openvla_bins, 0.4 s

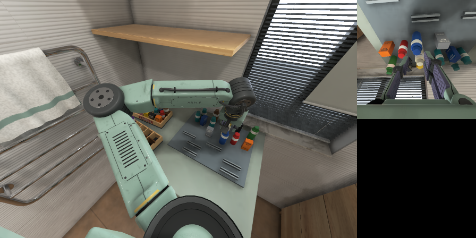R 233 35 553, 24 43 87, -81 -41 43, 35. Base. Camera 546, 0 -72 -69

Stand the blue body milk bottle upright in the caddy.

127 144 143 128 129 127 75 128 128 128
